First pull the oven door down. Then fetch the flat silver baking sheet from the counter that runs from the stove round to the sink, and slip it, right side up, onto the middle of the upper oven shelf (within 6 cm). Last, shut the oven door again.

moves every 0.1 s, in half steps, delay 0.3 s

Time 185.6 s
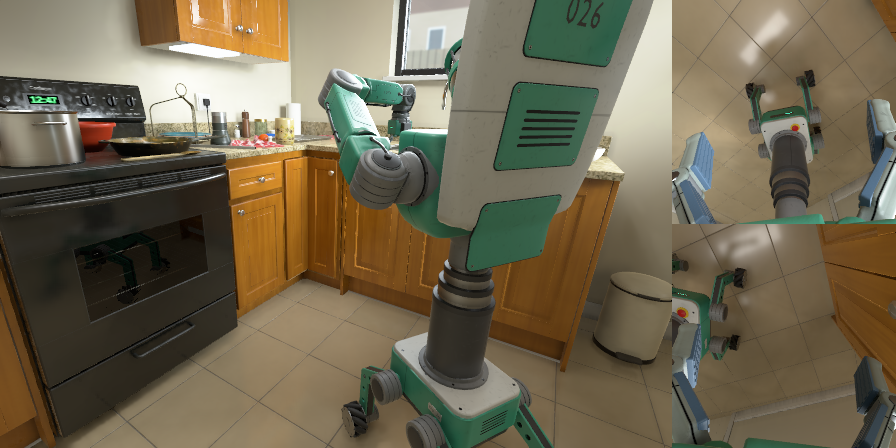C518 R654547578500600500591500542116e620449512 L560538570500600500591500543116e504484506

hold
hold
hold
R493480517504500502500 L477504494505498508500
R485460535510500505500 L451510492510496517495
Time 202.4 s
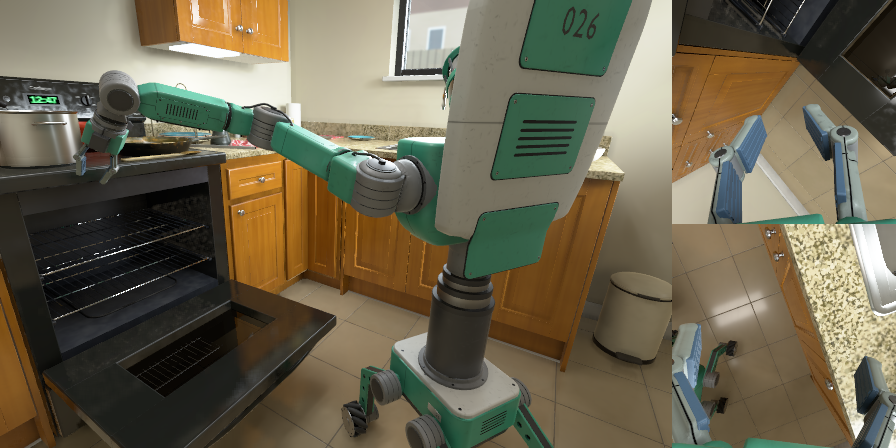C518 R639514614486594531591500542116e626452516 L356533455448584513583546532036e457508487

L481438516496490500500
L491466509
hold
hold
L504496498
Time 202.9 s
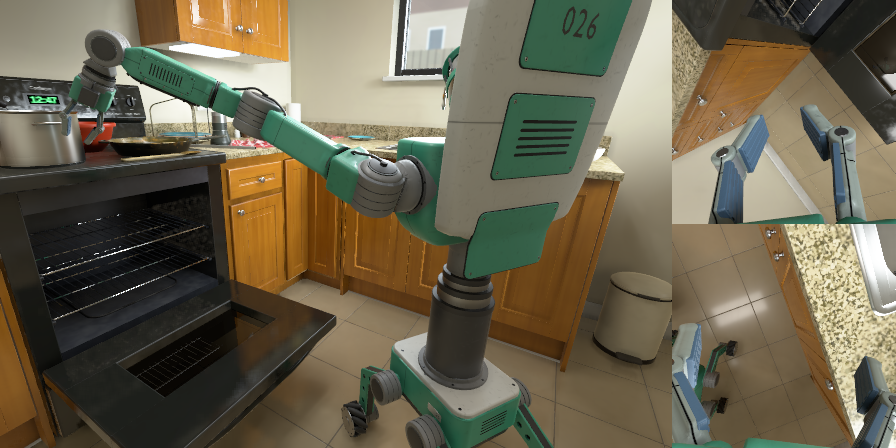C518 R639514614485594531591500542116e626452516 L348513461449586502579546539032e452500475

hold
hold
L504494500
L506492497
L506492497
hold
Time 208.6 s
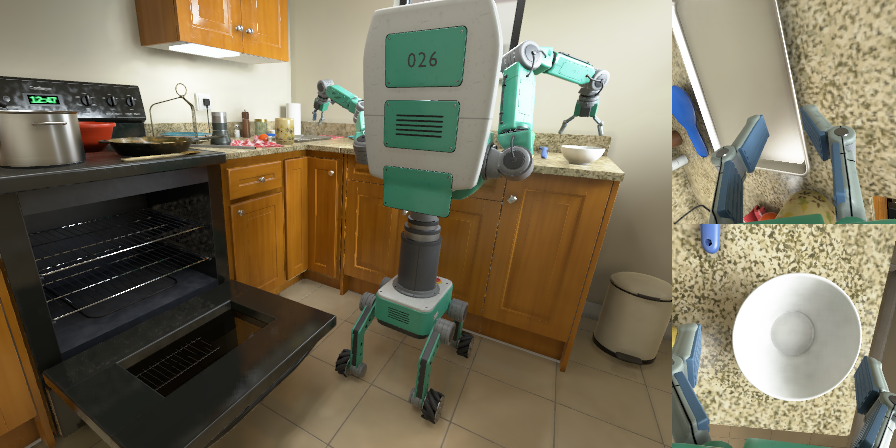C518 R752514609520594528581500442116e660452572 L476512788477586546573547450032e539499703

L478536506
L465558509
L461566512500500500497
L463562511
L471552509
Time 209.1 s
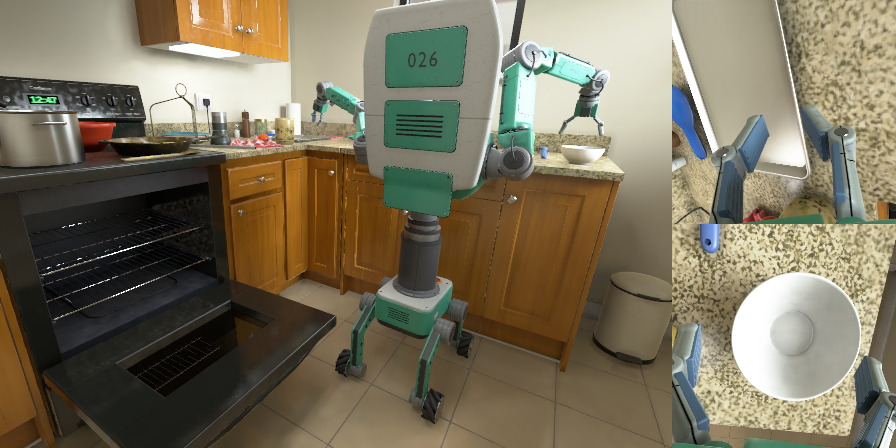C518 R753514609520594528581500442116e661452572 L474516788477585547573547450032e538501704

L484538505
L492530505
L498526504
L498524502500498500495
R500498498 L498518500
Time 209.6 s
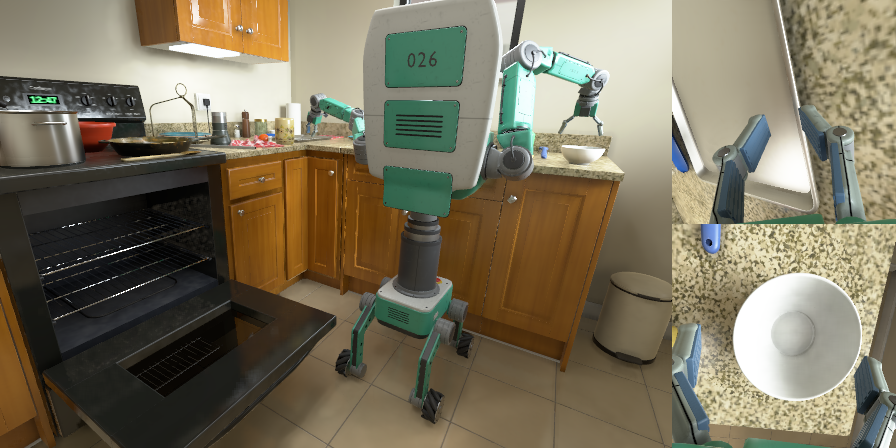C518 R752514609520594528581500442116e660452572 L465532792477586546573546450029e533509707

L500510498
hold
L502498496
hold
L502496496500500500476
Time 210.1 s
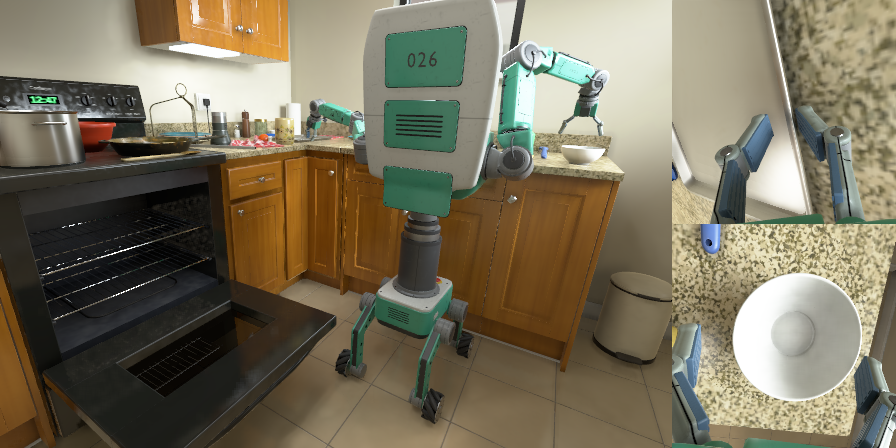C518 R752514609520594528581500442116e661452572 L465538793477586546574546451024e533512708

L502494498
hold
hold
hold
hold
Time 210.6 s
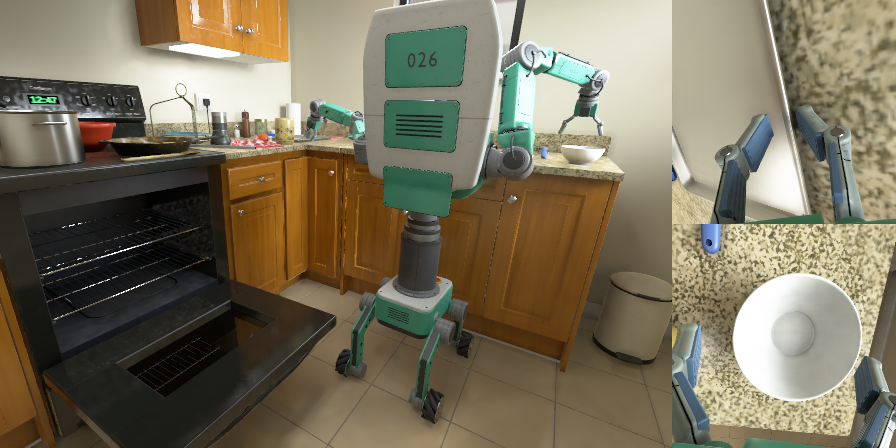C518 R752514609520594528581500442116e661452572 L465538793477586546574546451020e534513708

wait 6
L516490480502504500500
L537486463502508500500
L558486449500512502500
L565488440500514502500
L564490434500514500500
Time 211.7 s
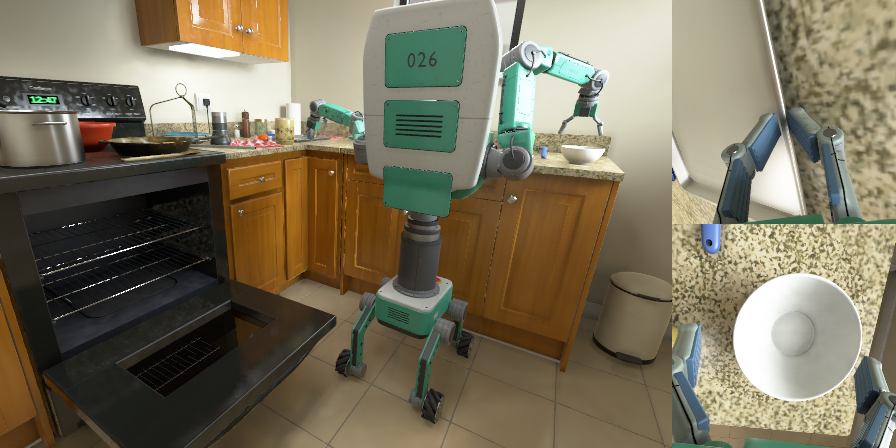C518 R752514609520594528581500442116e661452572 L465538792477586546573546450010e535512708

L562492432498514500500e577502483
L560492430498516500500
L558494431498516500500
L554494429498518500500
L550494425498520500500
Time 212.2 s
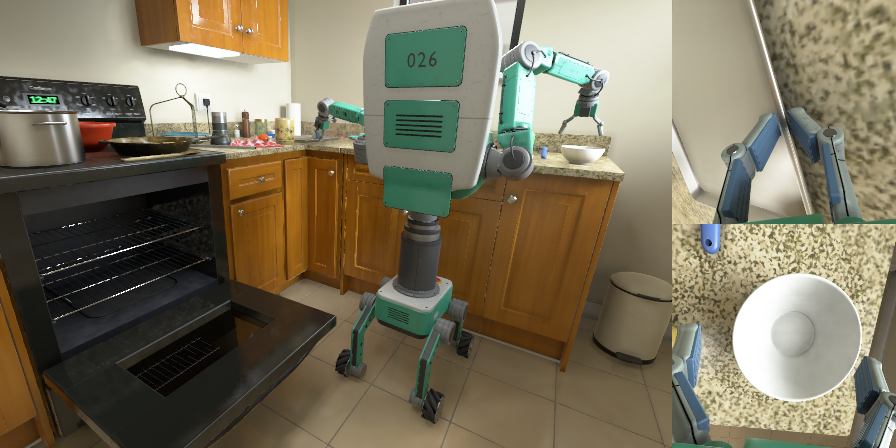C518 R752514609520594528581500442116e661452572 L481537778482585550568547443010e559510704

L541494420498522500500
L535494419498526500500
L529494419498528500500e524486482
L521494420498530500500e515486487
L513494425498530500500
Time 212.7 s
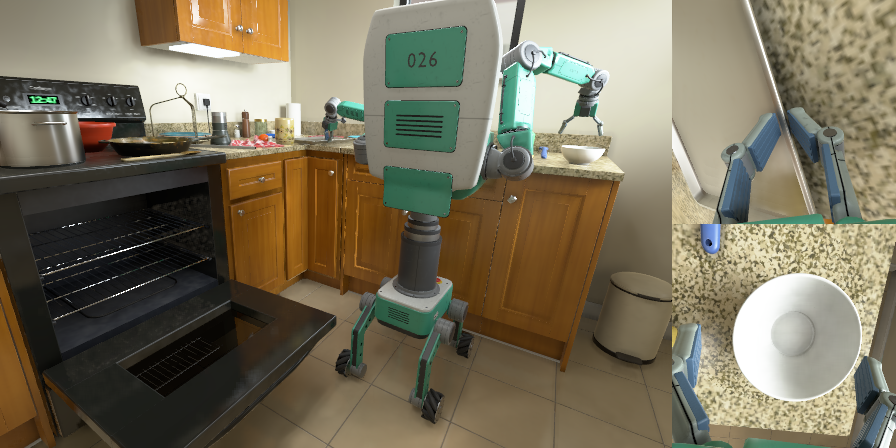C518 R752514609520594528581500442116e660452572 L494537759490585552557547433010e575507697

L508494431498530500500
L504494437498532500500
L501494442498532500500
L495494448498532500500e477458492
L494494454498532500500e471446487
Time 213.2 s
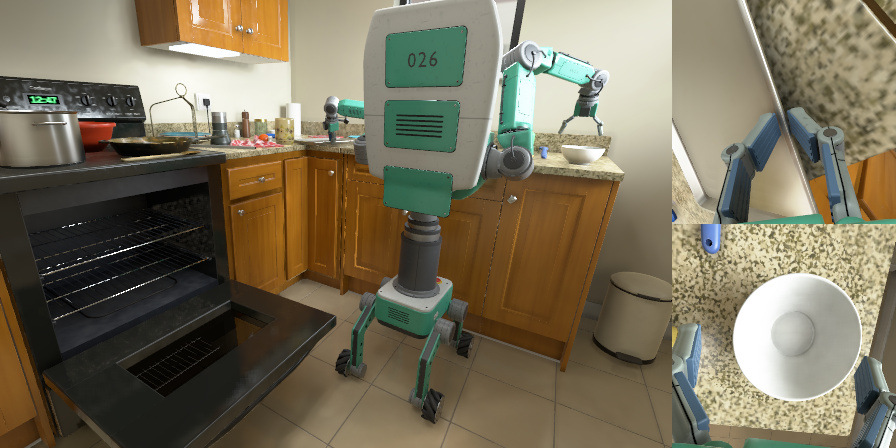C518 R752514609520594528581500442116e660452572 L499537740504585553539547421011e578502693

L492492459500532500500e466438481
L489494463500532502500e464442481
L485494469500532502500e461456489
L486494475498532502500e460470498
L484494479498532502500e457468494
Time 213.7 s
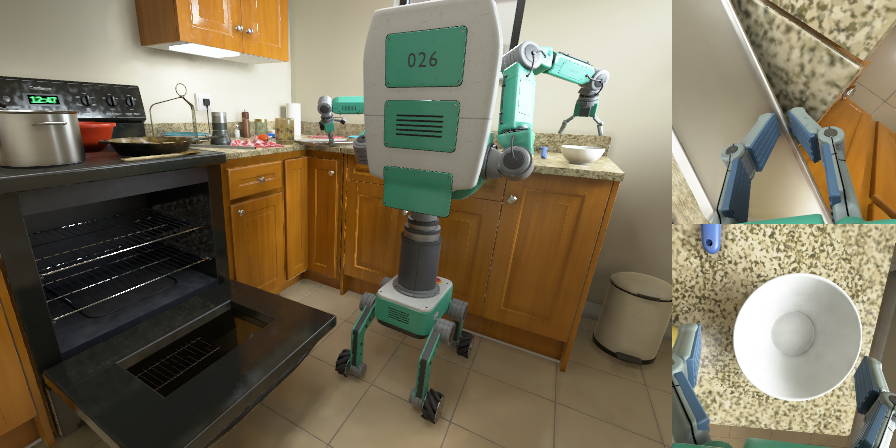C518 R752514609520594528581500442116e660452572 L498537728518585549516547413012e571490690

L482494481500532502500e453460486
L480494484500532502500e453468490
L481492486498532502500
L481494488498530502500
L481494488500532502500e455480492
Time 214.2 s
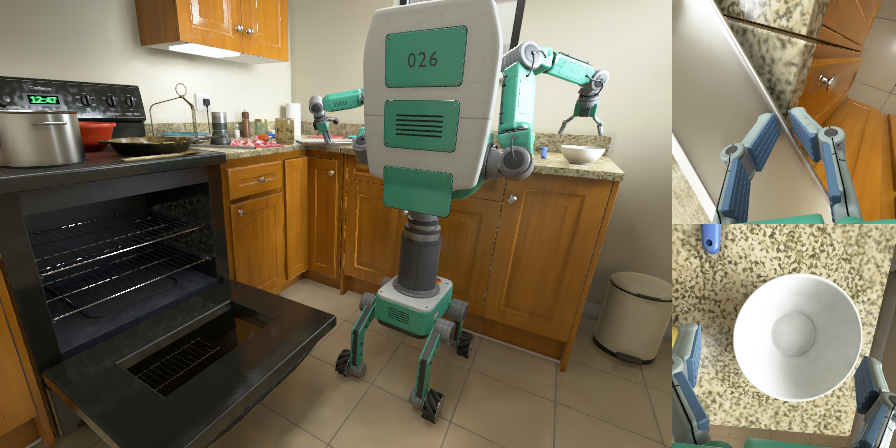C518 R752514609520594528581500442116e660452572 L493537722531585543492547412012e560479687

L481494490500532502500e450470482
L479494490500532502500e451478488
L479494490500532502500
L479496492500530502500
L483494491500526502500
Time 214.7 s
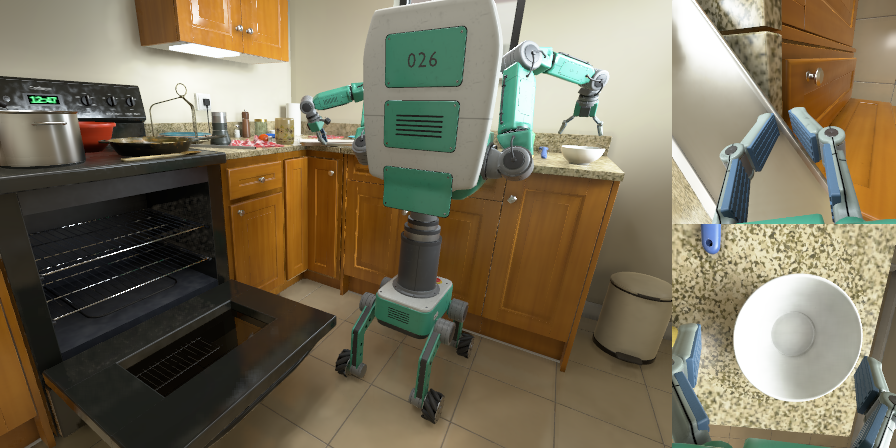C518 R752514609520594528581500442116e660452572 L488537720541585533469547417013e547473685

L487494493500522502500
L493494495500514502500
hold
hold
hold
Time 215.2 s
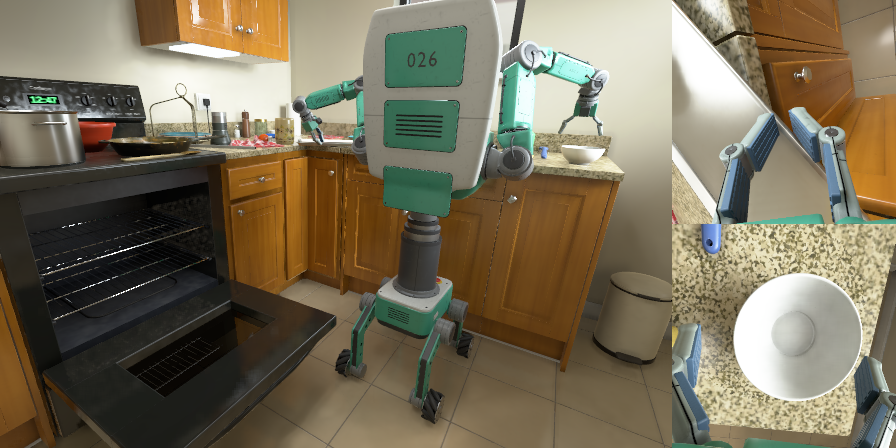C518 R752514609520594528581500442116e661452572 L483537718548585523450547427013e537471684

hold
hold
L500496498
L500496498498502502500
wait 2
L502496496500500502518
hold
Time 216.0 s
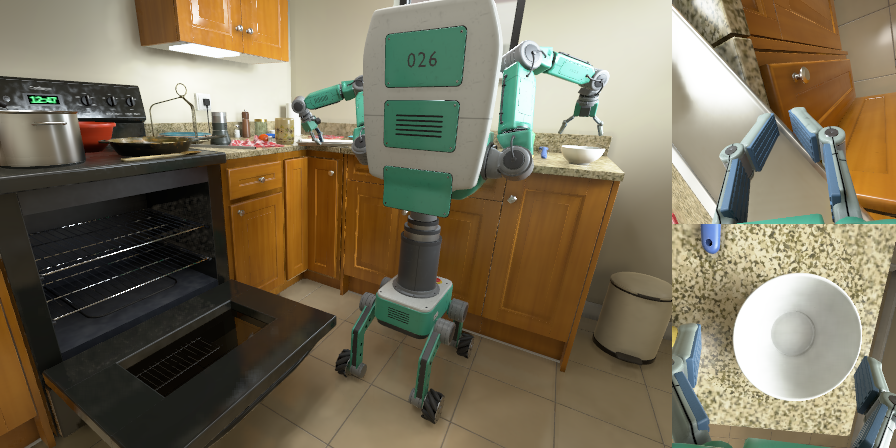C518 R752514609520594528581500442116e661452572 L483537718548585521449547428013e536471685

hold
hold
hold
hold
L502498498500498500500
L506496499502492502500
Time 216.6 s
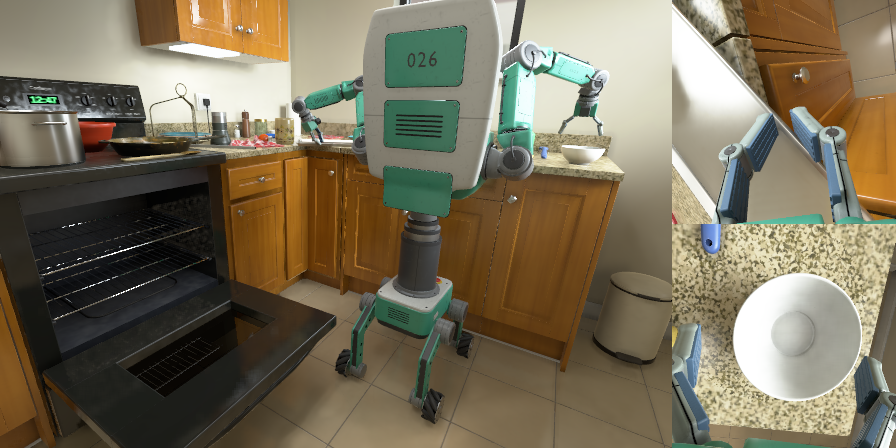C518 R752514609520594528581500442116e661452572 L483537718548585521449547428023e537471685

L512494501502484504500
L518490500500476504500
L522490502501472506500
L522490502503468506500
L524490502503468508500
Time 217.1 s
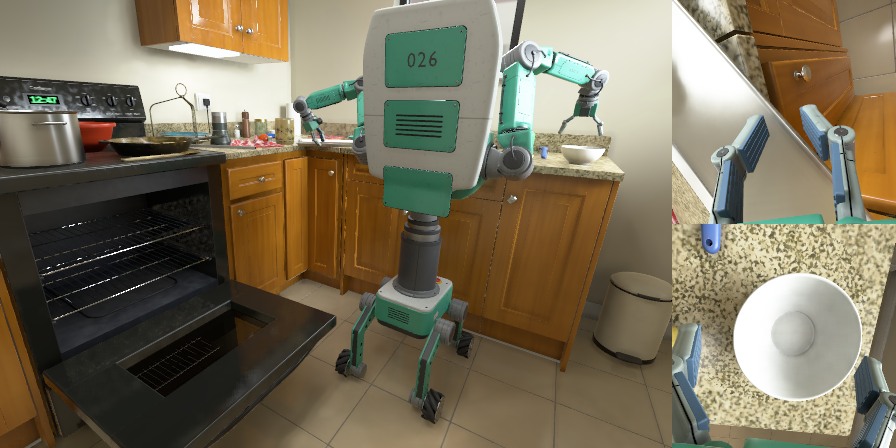C518 R752514609520594528581500442116e661452572 L484537719545586525452547426031e540471684

L524490502503468508500
L524490504503468508500
L522490504503466506500
L522490502503466506500
L524490502503468506500
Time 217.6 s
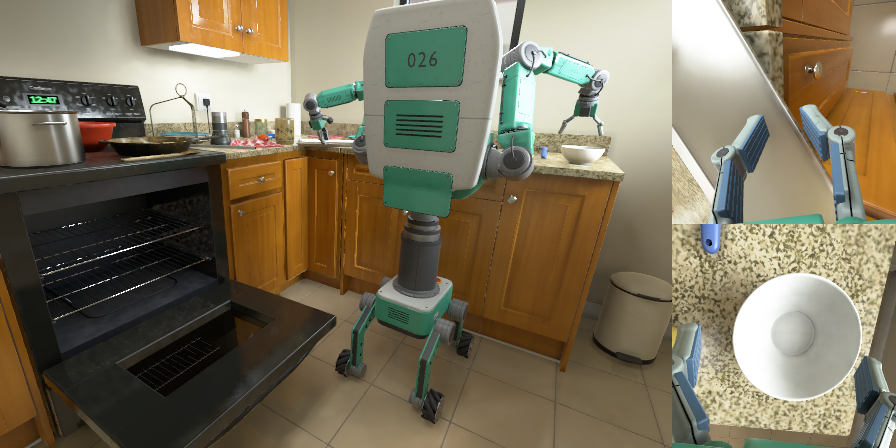C518 R752514609520594528581500442116e660452572 L490535720531588537472546416031e555472683

L524490502501468506500
L520492502501472506500
L516496503501478506496
L510510503502486502500
L504522504500494500492
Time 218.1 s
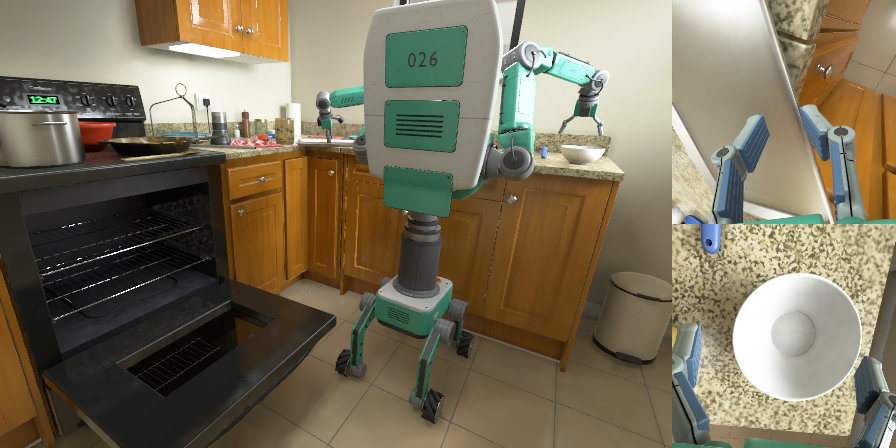C518 R752514609520594528581500442116e660452572 L496534721514588545496546411031e571477680

L500522502500500500500
L500514500
L500508500
L500502498500500500476
hold
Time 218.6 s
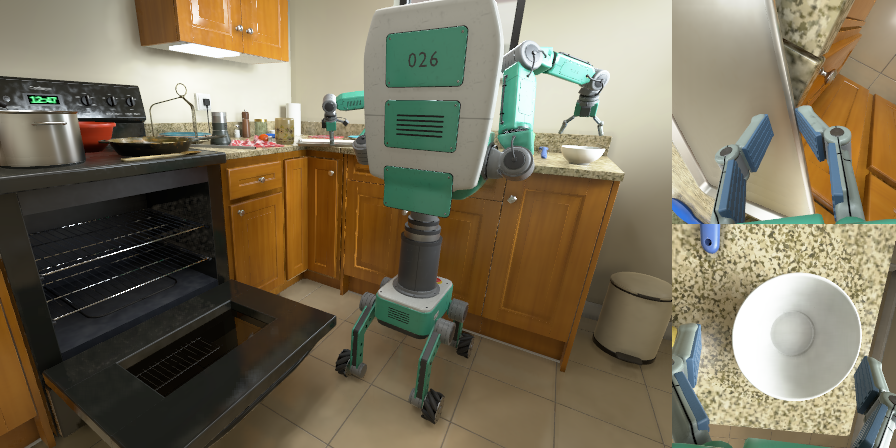C518 R752514609520594528581500442116e660452572 L499537722507588547505546412023e577482681

L500494498
hold
L501492488
L503488470
L508488449
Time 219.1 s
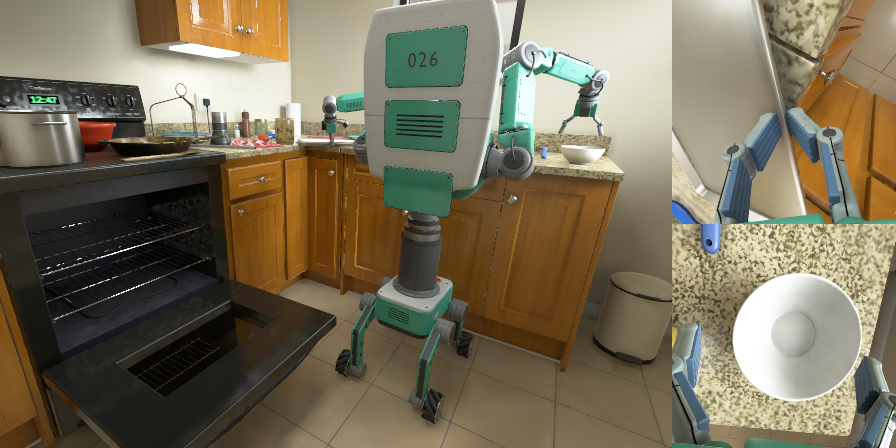C518 R752514609520594528581500442116e660452572 L499539723507588547504546412009e577482681

L508490437e517494482
L510492437
L509494443
L506496457500500500533
L504496478
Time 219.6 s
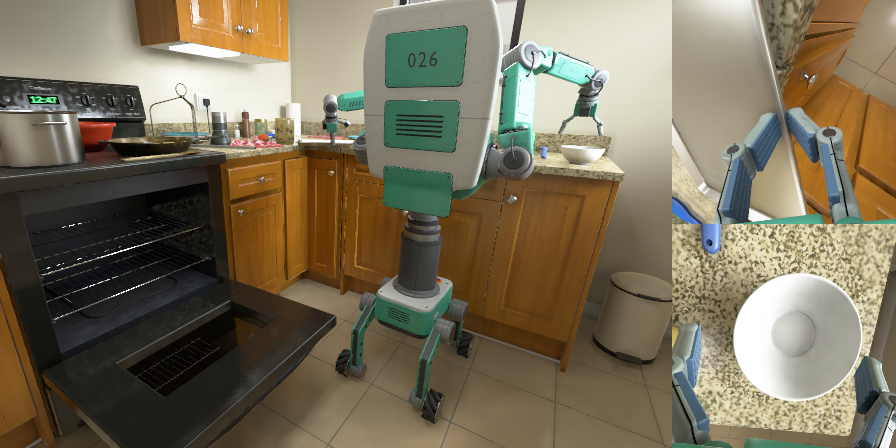C518 R752514609520594528581500442116e660452572 L500538713506588547504547412009e579480678

hold
hold
hold
hold
hold
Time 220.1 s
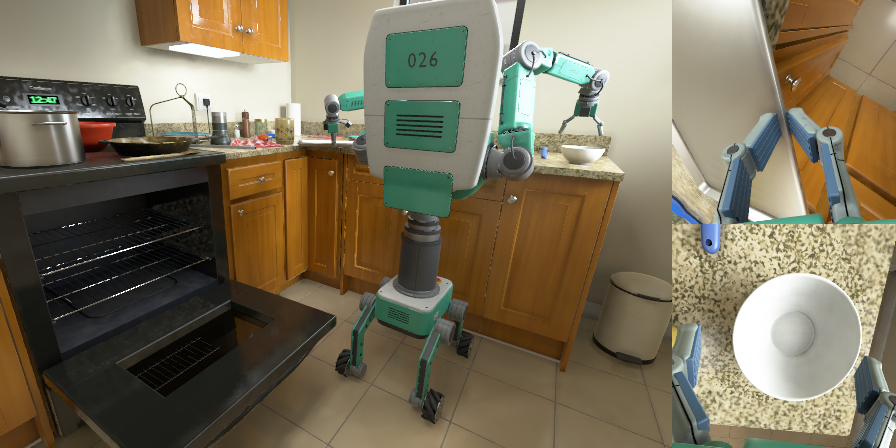C518 R752514609520594528581500442116e660452572 L501538706506588547504547412015e581479675

hold
L500496496
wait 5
L498498498
hold
hold
hold
L500496500
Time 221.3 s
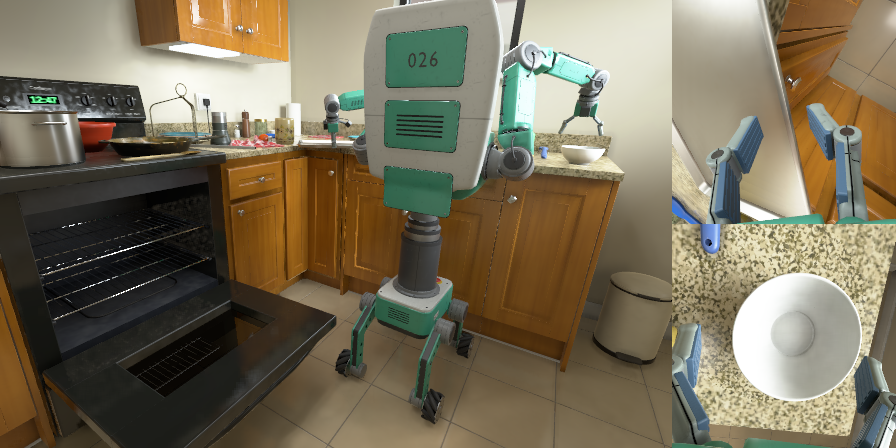C518 R753514609520594528581500442116e660452572 L501537706506588547504547412042e581479675

hold
L498496504 B499499501
L499498508 B498497501
L499498510500502500500 B496495502
L501496512 B495493502
L499494516 B495492503
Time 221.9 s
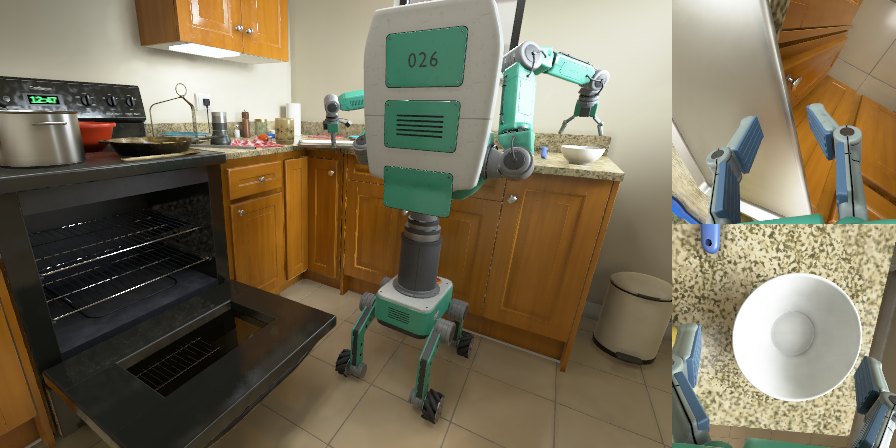C518 R752514609520594528581500442116e660452572 L501537706506588547504547412042e580479675

L500494520 B495491503
L500496524500502500500 B494490504
L498496526 B493489504
L497496528 B492489504
L497496530502502500500 B492488505
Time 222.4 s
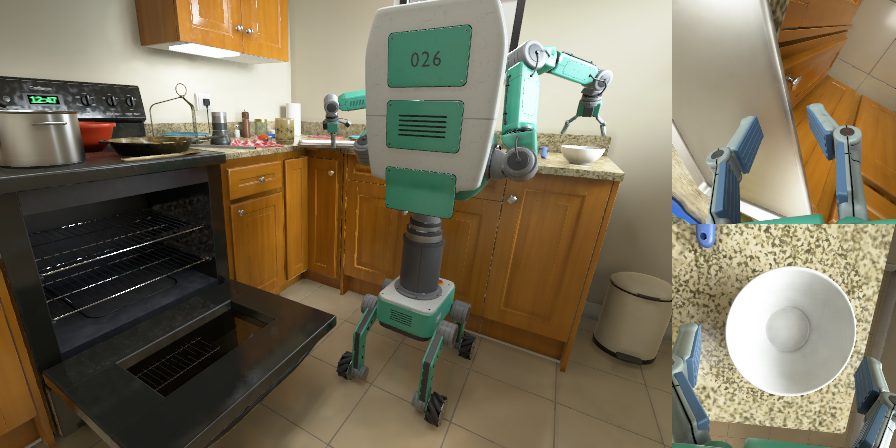C518 R754514607520594528582500443116e662452569 L501537706506588547504546412042e580480672

L497498532 B491487505
L499496534500502500500 B491486505
L499494534500502500500 B491485505
L499496534 B491485505
L499498536502502500500 B491486505
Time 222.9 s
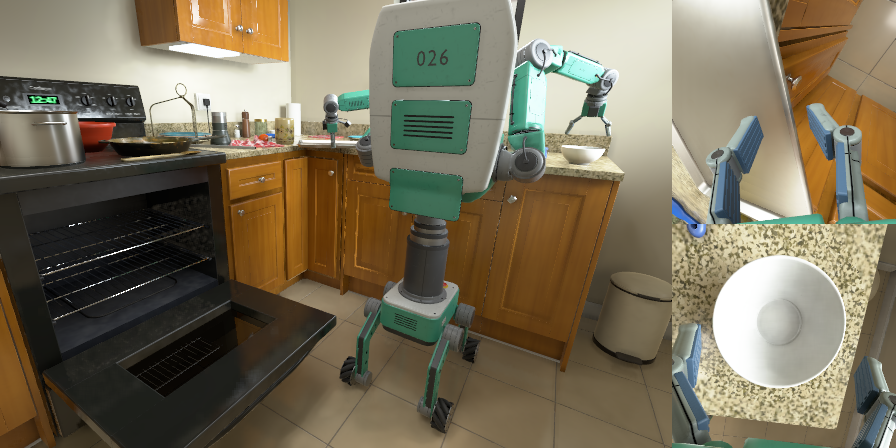C518 R756514603519594528583500444116e665452563 L500538707507588547504547412042e579481668

L497496536 B491486505
L495496535500502500500 B491486505
L497496532 B491486505
L499496530502502502500e495514514 B491487505
L499496530502502502500e495514514 B492487505
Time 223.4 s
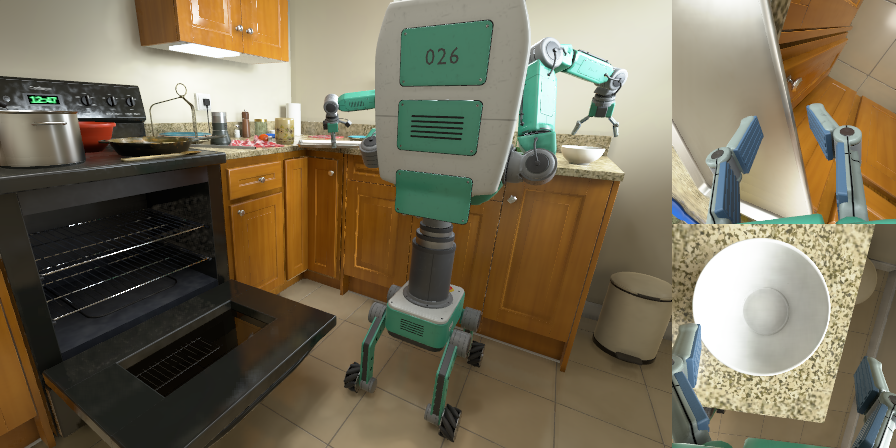C518 R759514597519594529584500445116e668452556 L501537707507588547504547412042e579483662

L498496528e493512511 B492488505
L498496526e493508509 B493489504
L498496522502502500500e493508509 B494491503
L498496520 B495492503
L500498518500502500500 B495493503
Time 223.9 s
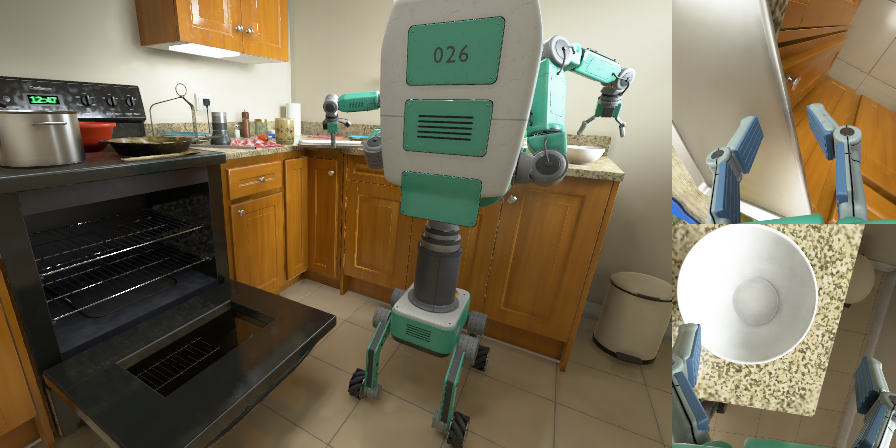C518 R761514593518594529585500447116e671452550 L500538706506588547504546411042e578485658

L499496514 B496494502
L499496508 B497495501
L499496506 B498497501
L500496502
hold
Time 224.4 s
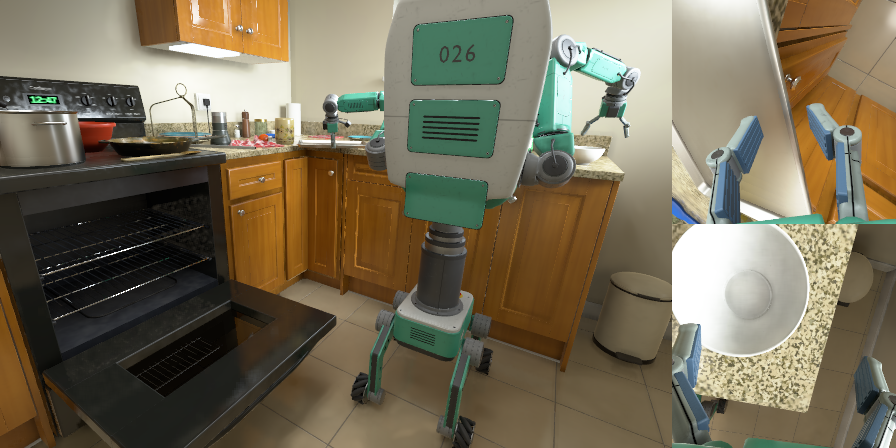C518 R763514590518594529585500448116e673452546 L500537706507588547504546411042e577486655

hold
L500498498508500501504
L500498498516498503500
L500500498524498502500
L498500498530498503500
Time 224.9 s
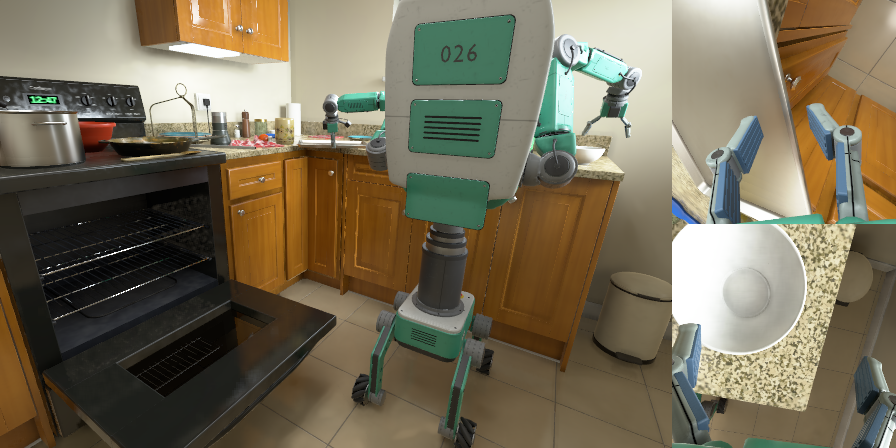C518 R763514589518594529585500448116e674452546 L500538706507588547504546412042e577487654

L498502496534498503500
L500500496535496505500
L500500496535496505500
L500500498535496505500
L498500498535496505500
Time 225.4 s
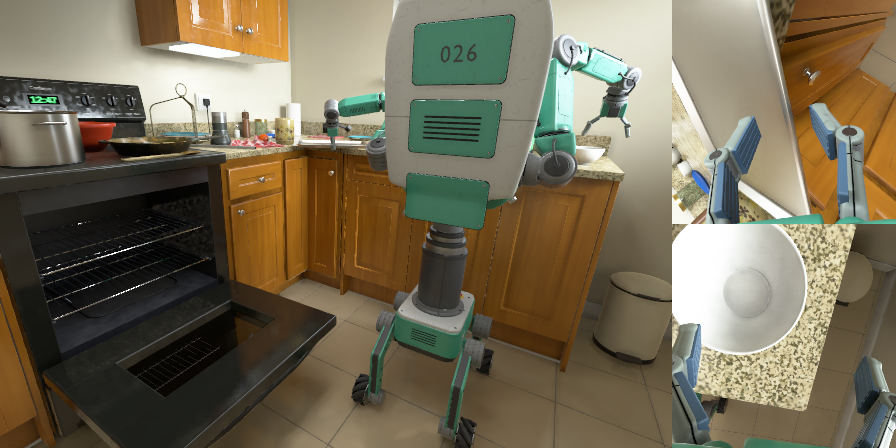C518 R763514589518594529585500448116e674452546 L500539706504576565504565424046e579485652

L498502496534498503500
L498502496534498503500
L498500496535496505500
L498500502528496503500
L499502508522498502496
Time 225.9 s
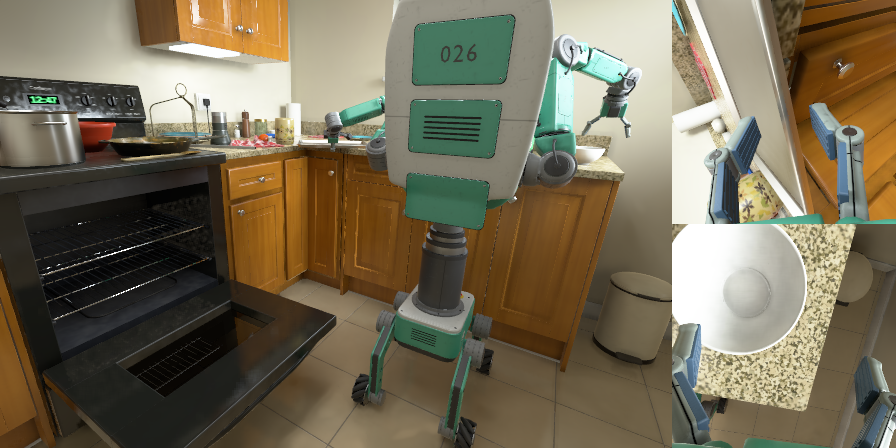C518 R763514589518594529585500448116e674452546 L500540706499552585503585448046e580485651

L498506520512500501500
L498508526
L500504520
hold
L502494496502500500500
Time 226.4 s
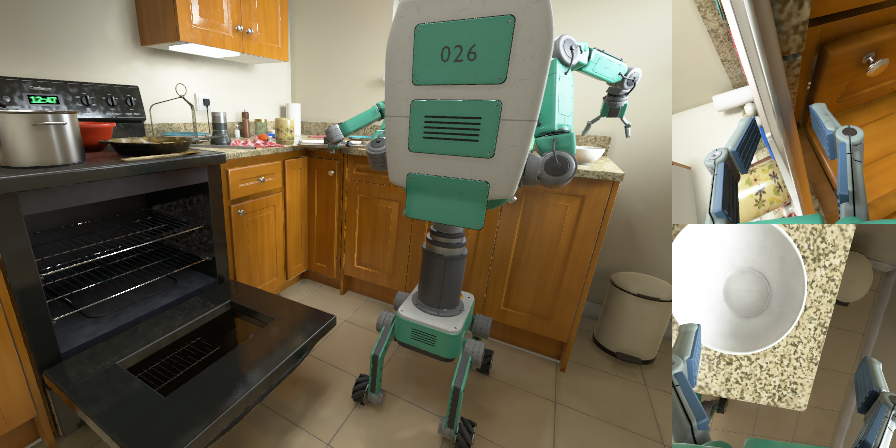C518 R763514589518594529585500448116e674452546 L499541709495532595502595468045e577487654

L502494496502500500460
L502496498500500500460
L500496498500500500471
hold
hold
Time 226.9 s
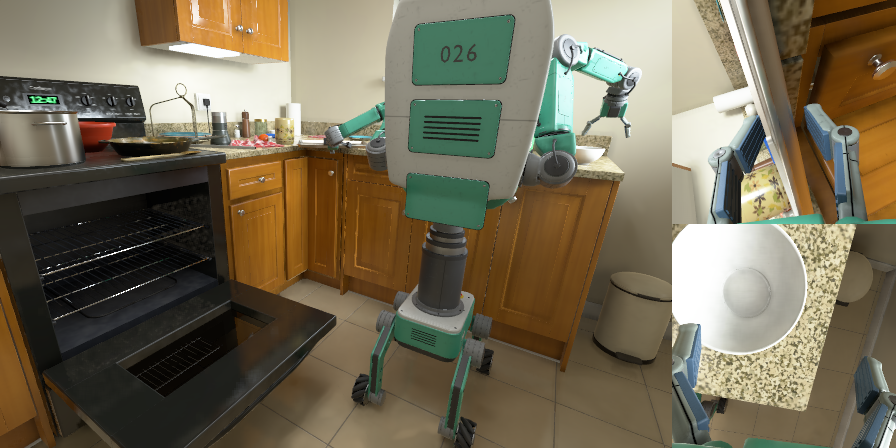C518 R763514589518594529585500448116e674452546 L499542711496531595502595469029e577488655

hold
hold
hold
L502494498
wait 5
L504492496
hold
hold
hold
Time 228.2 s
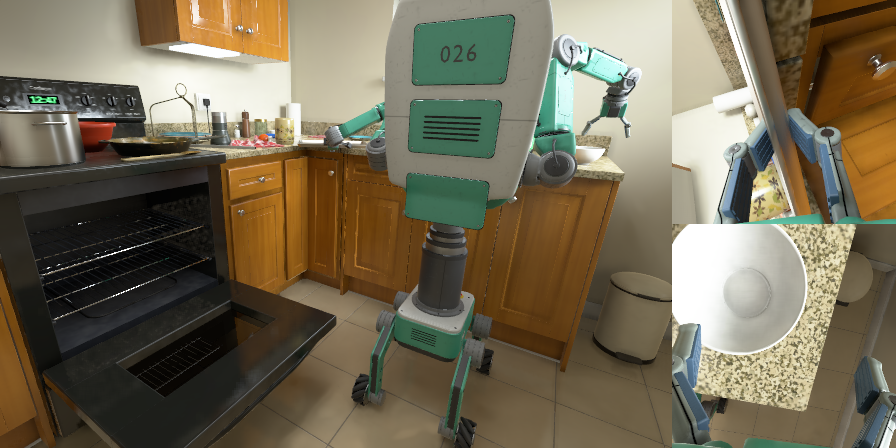C518 R763514589518594529585500448116e674452546 L499542711496531595502595469005e577489655

L503474494
L511454493500504500500
L533450489500512500500
L557460485502522500500e524486478
L573470483506530499500e522490482
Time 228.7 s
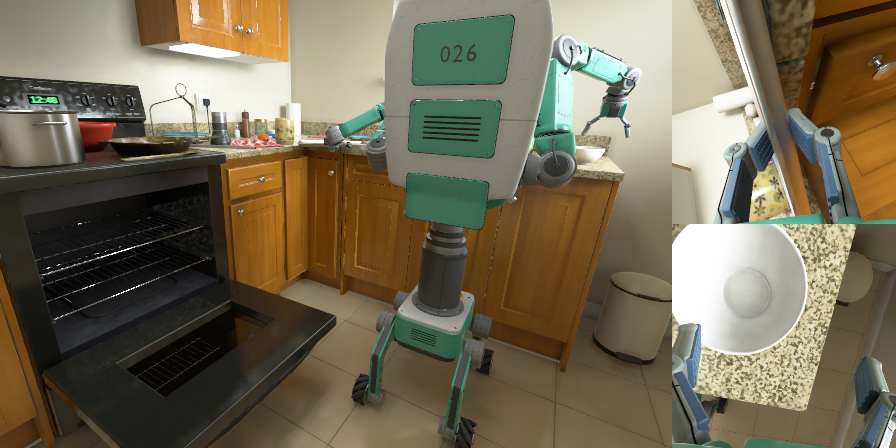C518 R763514589518594529585500448116e674452546 L499541711495531595502595469005e578488654

L579480483508530499500
L581484483508530499500
L583486483508532499500
L583486483508532497500
L585486482506532497500
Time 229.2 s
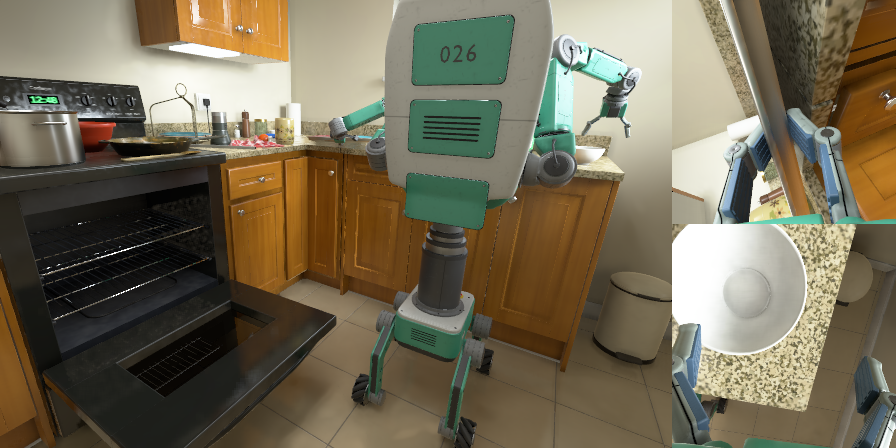C518 R763514589518594529585500448116e674452546 L513534708514533593496594467005e583483648

L583488483506532497500e509476471
L583488483508532497500e494454460
L581486481508530495500e482444453
L583486481506532495500e478444454
L583486481506532495500e472448456
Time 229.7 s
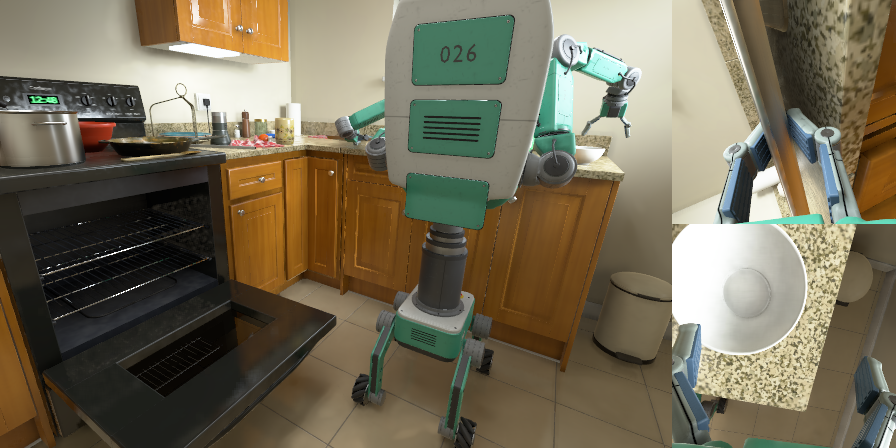C518 R763514589518594529585500448116e674452546 L535532705540532586487595470005e589480642

L583486481506532495500e479460464
L581486481506532495500e479466468
L579488481506530495500e486476475
L567488484506524495500e493488485
L551488487506520495500e491490489
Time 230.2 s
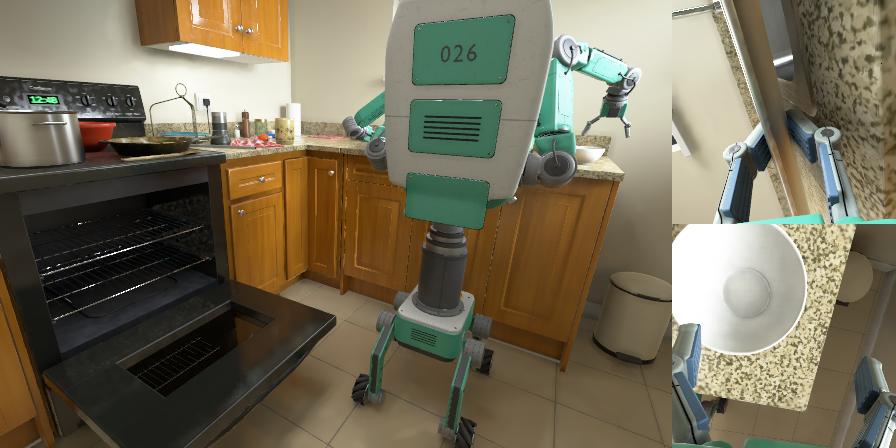C518 R763514589518594529585500448116e674452546 L557531701564531571480595477005e585467630

L527490492e486492495
hold
hold
L500492498503500494500
hold
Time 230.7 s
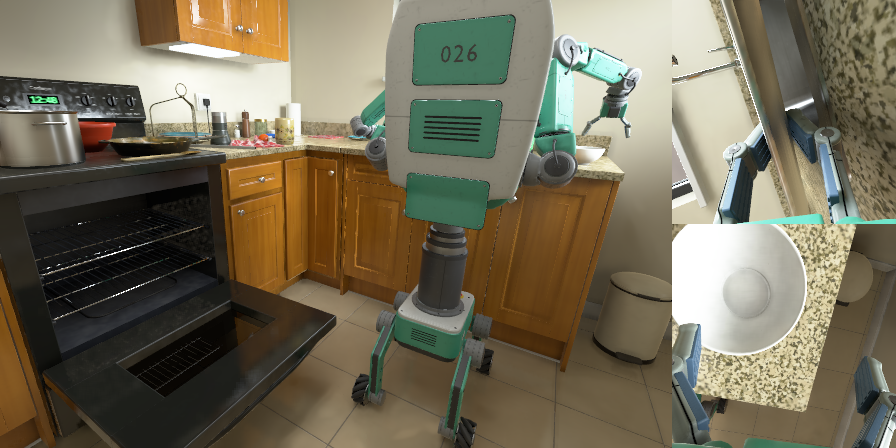C518 R763514589518594529585500448116e674452546 L572530698577530557476595482005e583463624

L500494496505500493500 B496501504
L500494496 B488504510
L495494494503500494500 B478507518
L491492495 B470510525
B462512532
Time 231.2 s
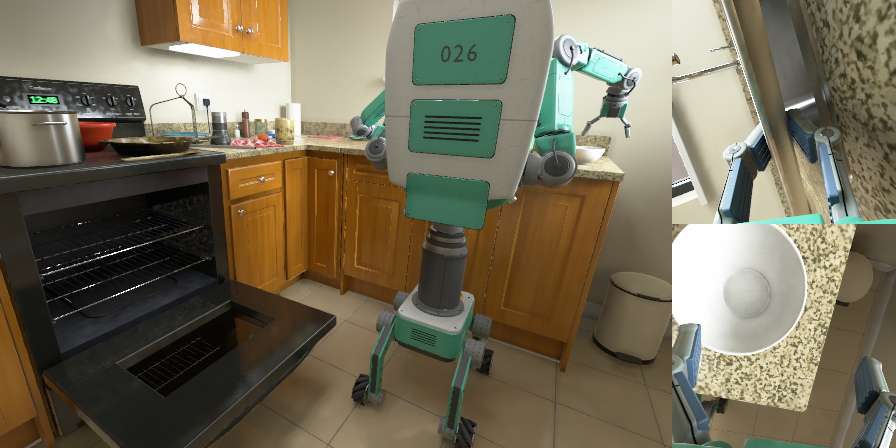C518 R763514590517594529586500448116e673452545 L571530697577529557477596483005e582462624

B454514538
B447516543
B442517548
B437518552
B434519555
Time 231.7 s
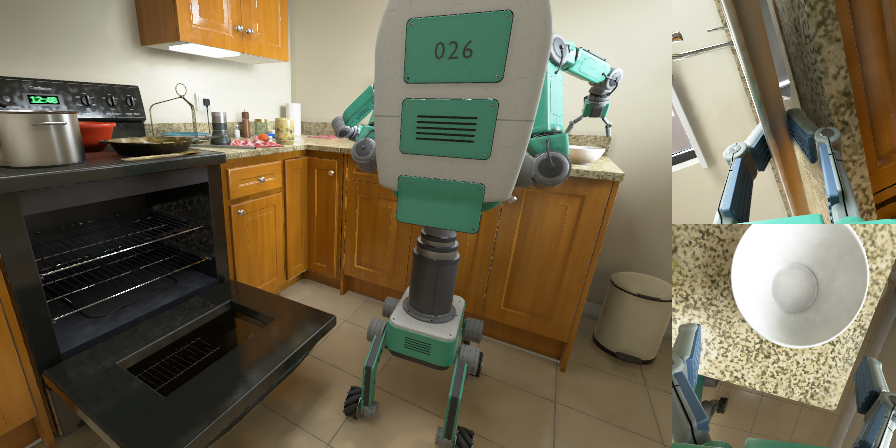C518 R745514593514594531590500457116e659452540 L543530681571528565479596481005e560462610

B431520557
L502492496 B430520558
B431520558
B432520557
B435519554
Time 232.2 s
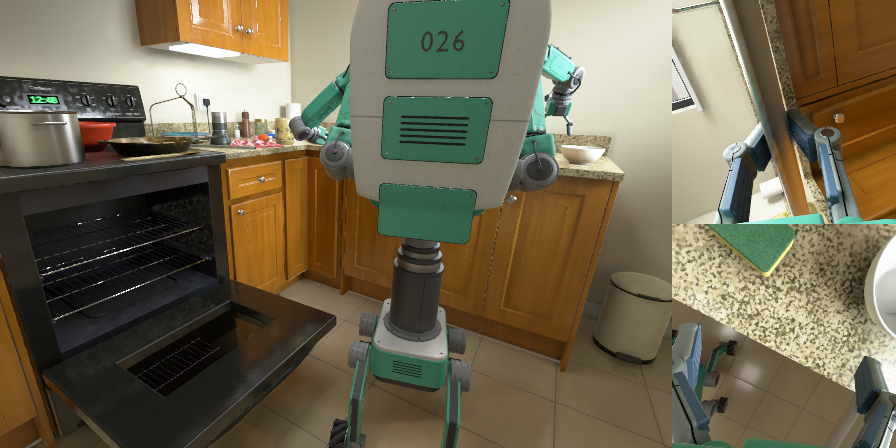C518 R707514594509594533597500475116e635452526 L493530643557528577483596477005e524462576

B439518551
B444516547
B450515542
B457513536
B465511529
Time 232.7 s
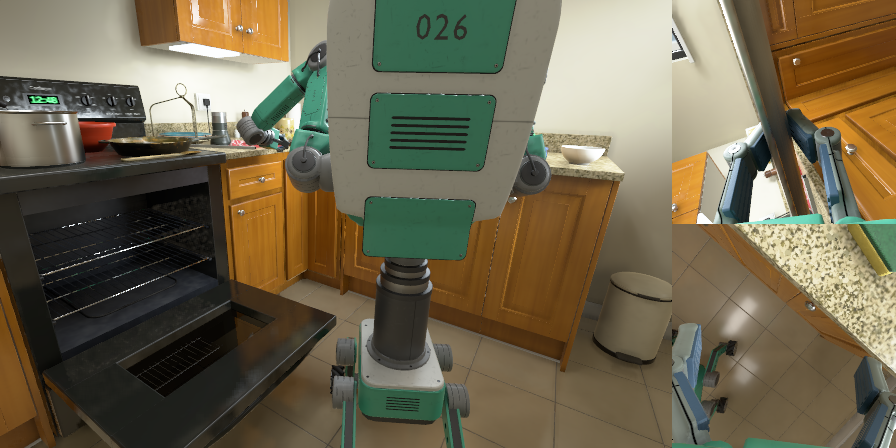C518 R669513588502594534600500495116e612452507 L449530592541528587488596475005e493462533

B474509522
L504494500504500498500 B482506515
B491503508
L504492500506500497500
L504492502
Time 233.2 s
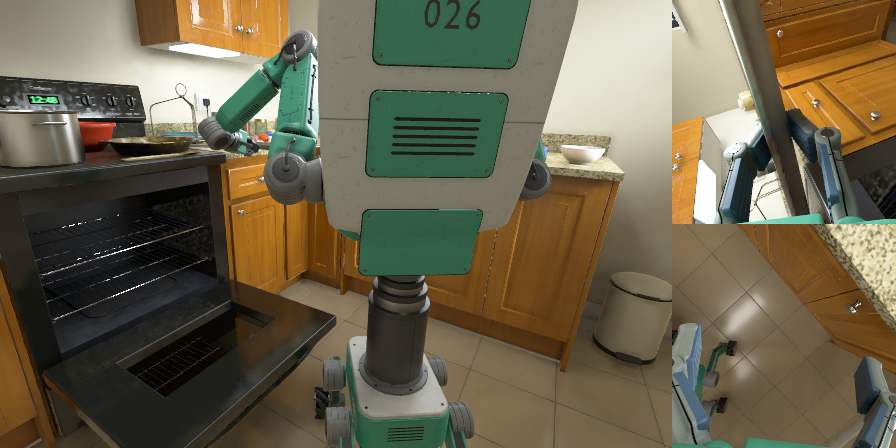C518 R647513580498594534600500507116e600452493 L428530557530528591492596473005e480462504

hold
hold
hold
hold
L502494498506500499500
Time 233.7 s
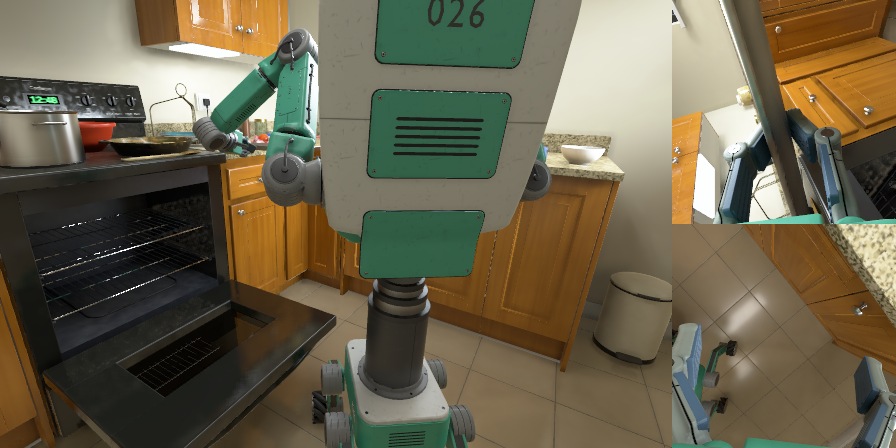C518 R645514580497594534600500509116e599452491 L426530554529528592493596473005e478462501

hold
hold
L503520494506498497500
L507550491506496497500
L509580489504492498500
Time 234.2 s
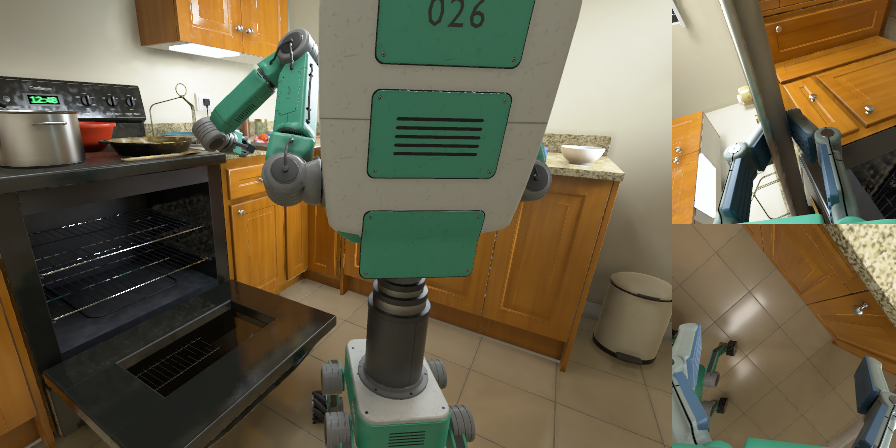C518 R645514579497594534600500509116e598452491 L426530554528527592492596474005e477462501

L511594489502492498500
L513604487502492498500
L513606487504492498500
L513606485504490498500
L515606485504490498500e455586562
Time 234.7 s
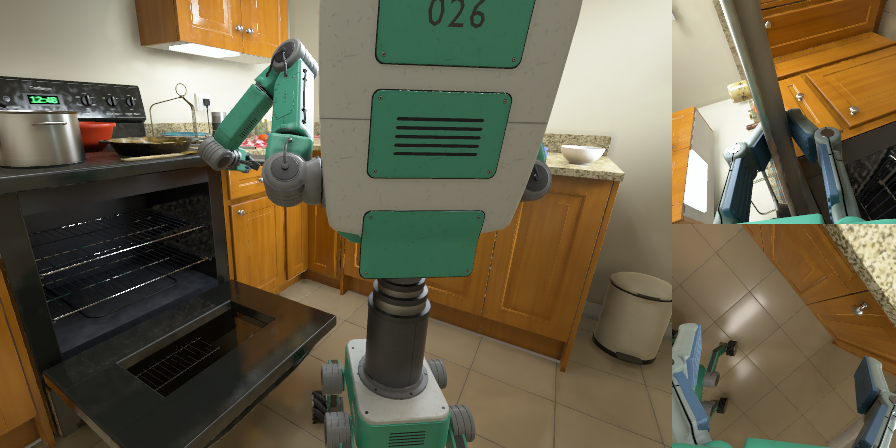C518 R645514579497594534600500508116e598452491 L428546552523527593494596474005e472468508

L514606481502490498500e440580548
L512606477504486498500e419578533
L507600467504478498500e420584529
L502596460504472498500e432596530
L490578457504468500500e440590521
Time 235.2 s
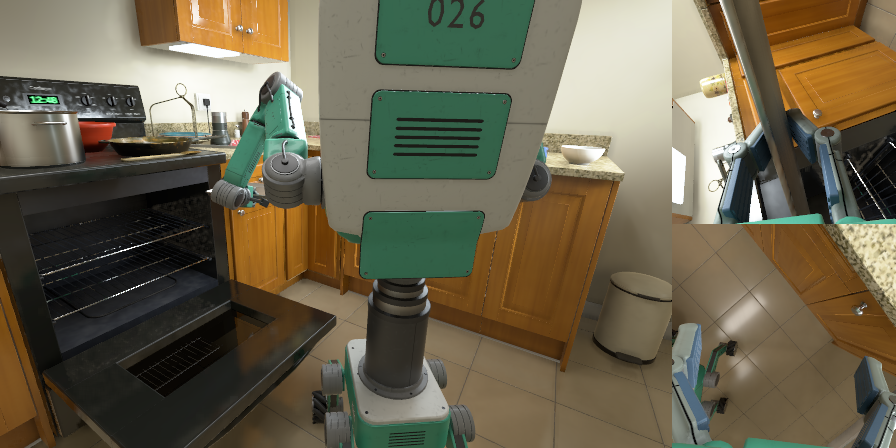C518 R645514579497594534600500508116e598452491 L431576549514528595497596473005e458488523

L472558454506466499500e439576509
L454536454506464499500e438556498
L440524453506464499500e437542488
L424514457506464499500e438528479
L412508458506464499500e437516471
